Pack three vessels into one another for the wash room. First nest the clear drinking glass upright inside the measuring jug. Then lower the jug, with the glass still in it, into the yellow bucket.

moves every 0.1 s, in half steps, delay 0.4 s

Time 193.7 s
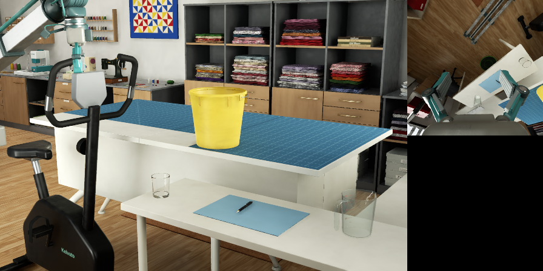C513 R402538642504600497486503599096e382492657

hold
R502504506499498498500
R507510515499494496496
R516524533498488491500
R525538554496480488495
R534554572494474482500
R540564586491468479496
R543570593489466476500
R545572599486464476496
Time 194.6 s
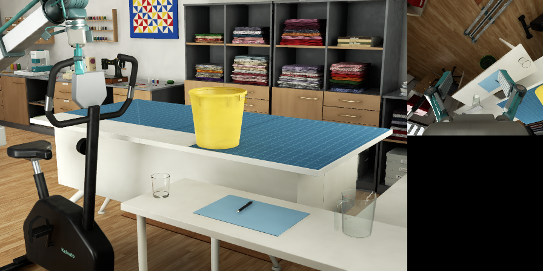C513 R403540644506600497483504598092e381493659

R545572599486464476500
R545572599484464477496
R545572599484464477500
R545570599481466476495
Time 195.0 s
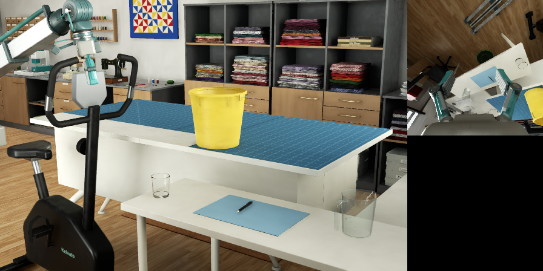C513 R410550657518598494467512594084e380503673

R545570599481466476500
R545572599479466476496
R545572599477466477500
R545574602477468480495
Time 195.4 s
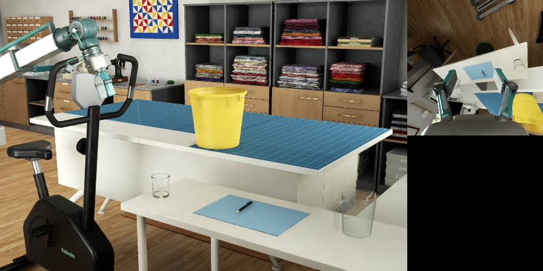C513 R417562674533594491451525583077e378517691

R546574604476468483500
R546574604477468487496
R546576604477468493500
R546576607476468499496
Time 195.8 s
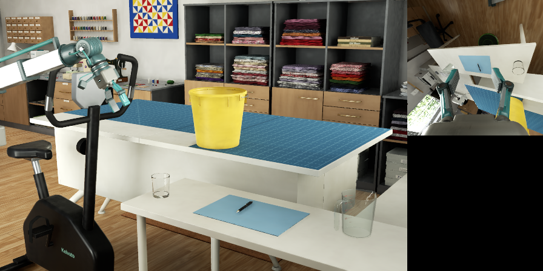C513 R425574691547587488440542568069e376532708

R546578607478468505500
R546578607479468512496
R543578603482468519500
R542576602484468525496
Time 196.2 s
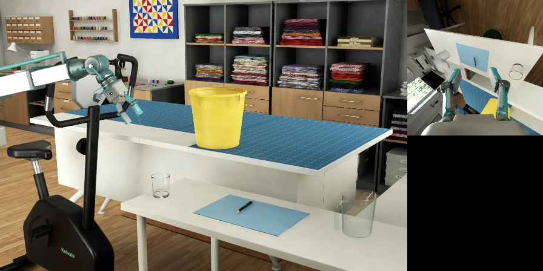C513 R433587709557581486433555549060e378546724

R538572597488470530500
R536566591490472533497
R534564585494472535500
R533560581496472537497
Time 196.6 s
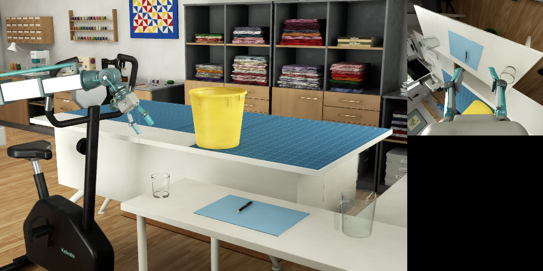C513 R441600727555582486422557528052e386557740

R532560582497472538500
R532560579500472538497
R530560580501472537500
R532564579503472536496
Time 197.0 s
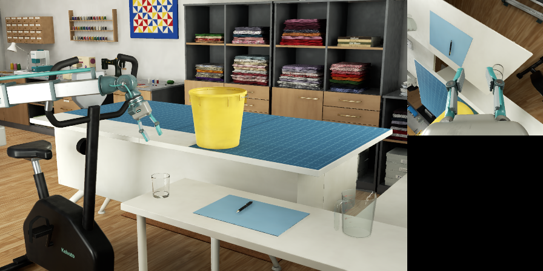C513 R447611741543589488411545512046e399563752

R530572580503472536500
R532580579503472536500
R529588572505474532500
R524594560505478526500
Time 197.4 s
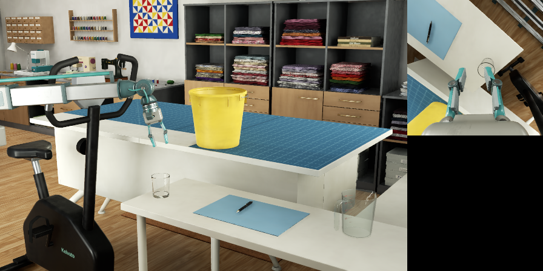C513 R453622756522597492403522494040e415568762

R516584543505484519500
R508566527
R504540512
R500520503
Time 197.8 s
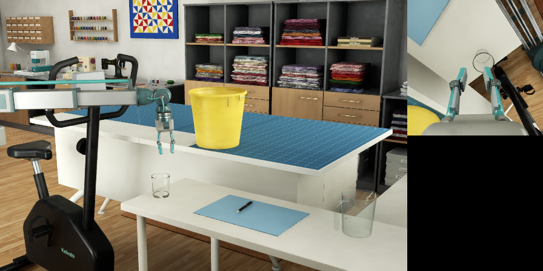C513 R458635770503600496402502478036e432579772

hold
R500502500500500500500
R502500499
hold
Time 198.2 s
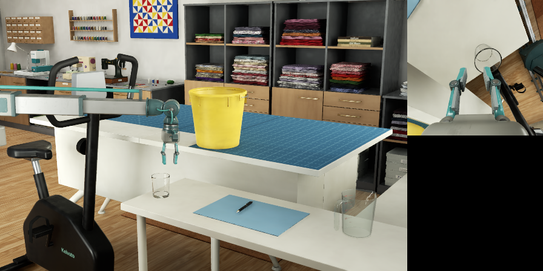C513 R460648775494600498404494471036e439590776

hold
R500500500500500500497
R497508500
R496520501500500500493
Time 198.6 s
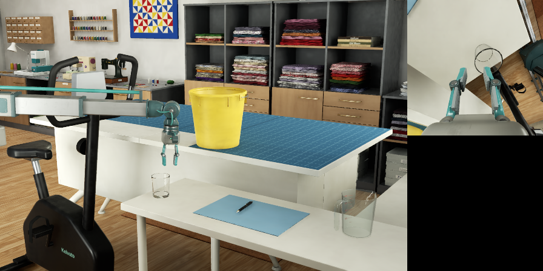C513 R460649775494600498404494471036e439591776

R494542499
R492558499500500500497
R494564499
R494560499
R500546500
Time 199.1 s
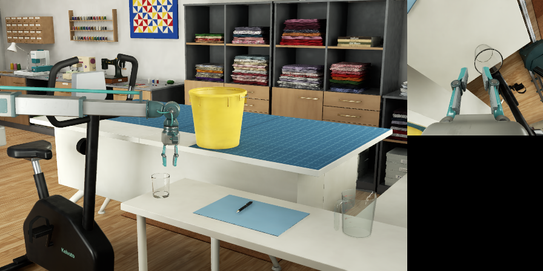C513 R460650775494600498404494471029e438592776

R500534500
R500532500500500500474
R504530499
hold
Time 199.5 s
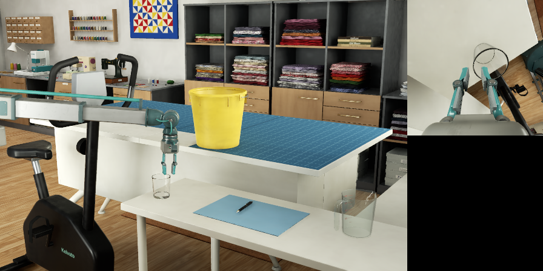C513 R459659775494600498404494471026e438600776

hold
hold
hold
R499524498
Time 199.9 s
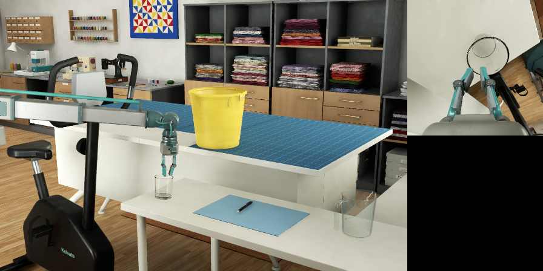C513 R458661776493600498405493471019e438602776

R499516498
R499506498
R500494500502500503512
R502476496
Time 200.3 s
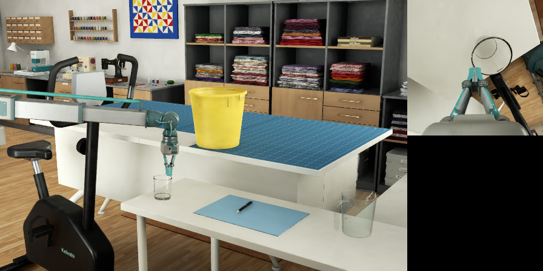C513 R459660775495600497404494471000e438602776

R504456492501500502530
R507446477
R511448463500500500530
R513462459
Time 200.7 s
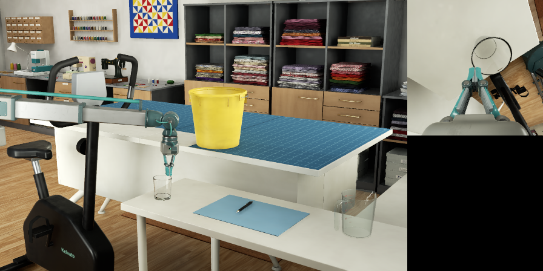C513 R459660775494600497404494471000e437601776

R510474467
R505486481
hold
hold
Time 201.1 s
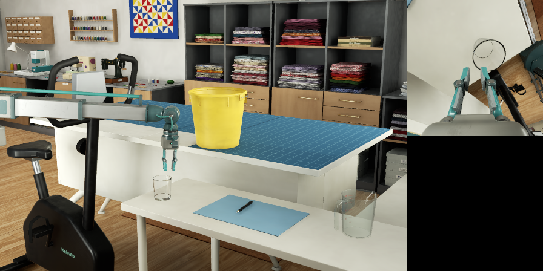C513 R460652772494600498404493471030e439594773

hold
hold
R500510500
R500522500500500500494
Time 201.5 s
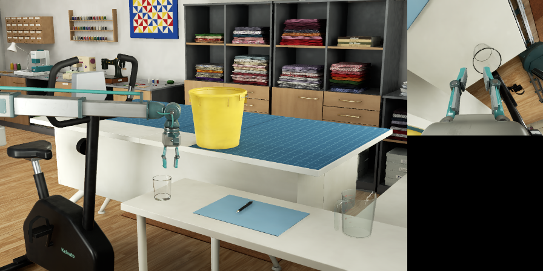C513 R461649768493600498404493471035e440591769

R499542498
R499556498500500500491
R499562498
R500558500
R500544500
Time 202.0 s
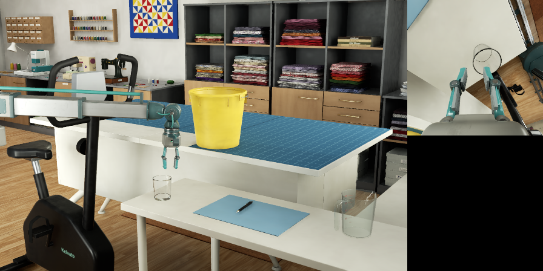C513 R461650768493600498404493471035e440592769

R500532500
R500518500
R500508500
hold
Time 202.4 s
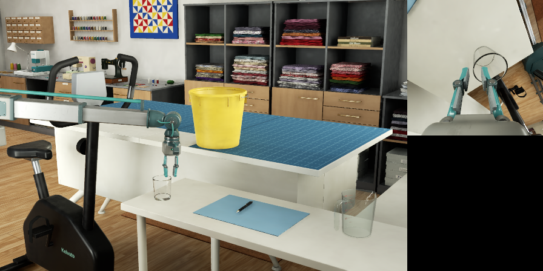C513 R461659767493600498404493471026e440601769

R500500500500500500475
hold
hold
hold
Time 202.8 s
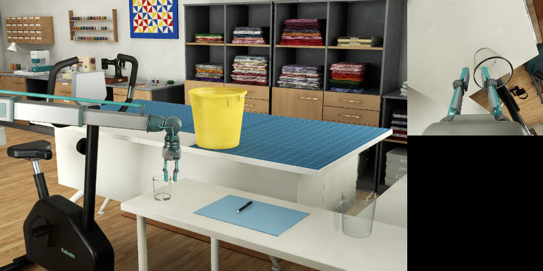C513 R461664767493600498404493471026e440604769

hold
hold
hold
hold
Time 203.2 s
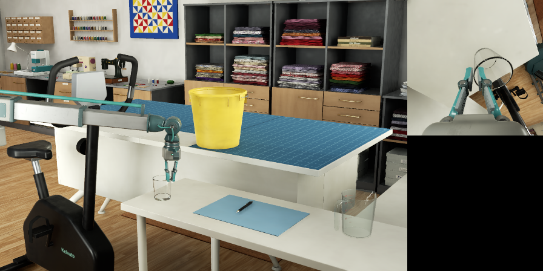C513 R461664767493600498404493471006e440604769

R500490500
R498474501
R500446500
R500418500
R500394500
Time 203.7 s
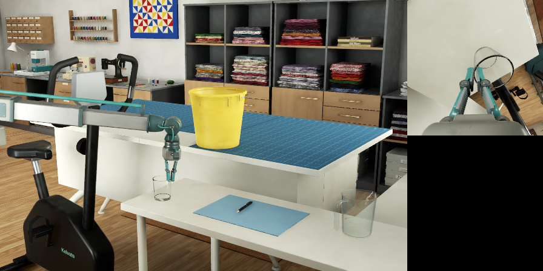C513 R461664767493600498404493471005e440604769

R500378500
R498370501
R500368500
R504378502500502500500
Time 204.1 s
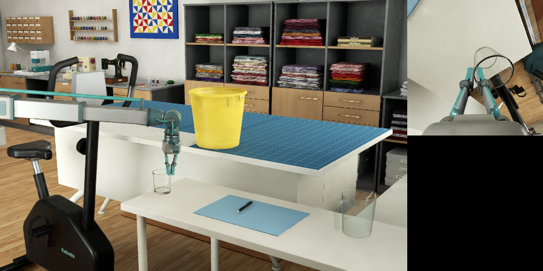C513 R461655767494600498404493471005e440598769

R509394505
R513424510
R517452512
R513476510
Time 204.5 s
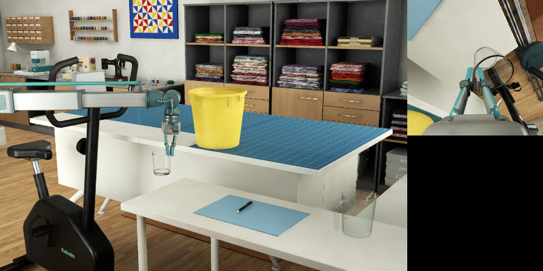C513 R461633768494600498404493471005e440579769

hold
hold
R500498500
hold
